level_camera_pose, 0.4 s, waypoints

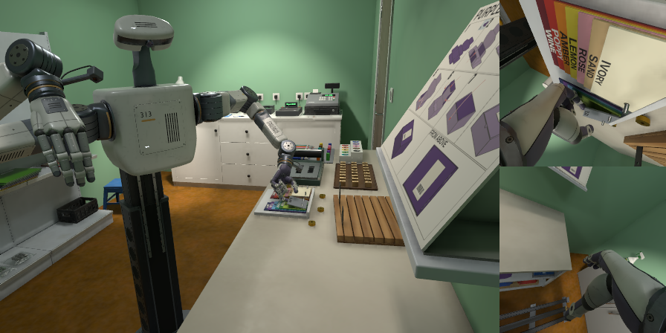R -330 176 596, 0 100 0, 64 0 -77, 96, tips 15 -12 123, 21 106 124, 4 106 125, -13 107 122, -28 104 102. L 136 499 1210, 31 28 -91, 73 -69 4, 21, tips 15 -20 124, 18 -68 124, 7 -44 69, -10 -43 60, -22 -40 54. Base. Camera 559, -1 29 96, 100 5 0
R417544399500600500564500423096t500500500i500500500m500500500r500500500l500500500 L534625552531528409573431504021t500500500i500500500m500500500r500500500l500500500 B500500500

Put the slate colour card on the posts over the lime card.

L529623556531528409573431504033t500505500i496485501m500500505r500502505l500501504
